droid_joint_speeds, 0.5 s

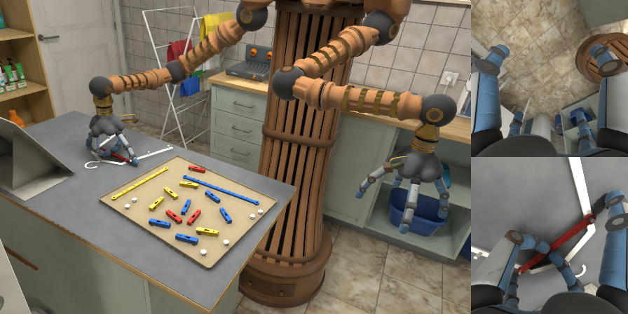R joints 96 50 -82 94 50 -98 2, 492 -681 11, 0 0 -100, 99 -17 0, 6, tips 0 -13 162, 132 0 168, -1 13 162, -132 0 169. L joints -41 71 92 116 -72 -97 16, 579 376 150, 0 0 -100, 0 -100 0, 195, tips 0 110 179, 110 0 179, 0 -110 179, -110 0 179. Torso joints 456. Base. Camera 1440 141 704, -83 -25 -50, -32 94 6

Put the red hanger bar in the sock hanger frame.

[0.00, 0.00, 0.00, 0.00, 0.00, 0.00, 0.00, 0.94, 0.000, -0.010, 0.002, 0.000, 0.000, 0.000, 0.000, 0.010, 0.001, -0.001, 0.000, 0.002, 0.00, 0.00, 0.00, 0.00, 0.00, 0.00, 0.00, 0.00, 0.000, 0.000, 0.000, 0.000, 0.000, 0.000, 0.000, 0.000, 0.000, 0.000, 0.000, 0.000, 0.000, 0.000, 0.000, 0.000]
